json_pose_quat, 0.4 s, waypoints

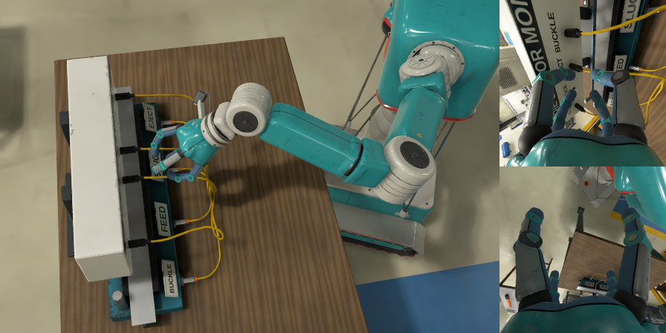R 290 12 337, 0 0 -100, 0 100 0, 126, tips 0 -73 123, 72 0 123, 0 72 123, -72 0 123. L 523 637 219, 66 25 -71, -22 -84 -50, 35, tips 0 25 123, 23 0 123, 0 -23 123, -25 0 123. Camera 293 1124 1131, 7 -50 -87, -97 -24 6
{"right": {"position": [0.290, 0.012, 0.337], "rotation": [0.001, 0.001, -1.000, 0.000], "gripper": 0.126, "thumb": [0.000, -0.073, 0.123], "index": [0.072, 0.000, 0.123], "middle": [0.000, 0.072, 0.123], "ring": [-0.072, 0.000, 0.123]}, "left": {"position": [0.523, 0.637, 0.219], "rotation": [0.206, -0.904, 0.193, -0.320], "gripper": 0.035, "thumb": [0.000, 0.025, 0.123], "index": [0.023, 0.000, 0.123], "middle": [0.000, -0.023, 0.123], "ring": [-0.025, 0.000, 0.123]}}

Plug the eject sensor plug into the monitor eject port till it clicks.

{"left": {"position": [0.479, 0.617, 0.245], "rotation": [0.204, -0.905, 0.193, -0.320], "thumb": [0.000, 0.024, 0.123], "index": [0.024, 0.000, 0.123], "middle": [0.000, -0.024, 0.123]}}
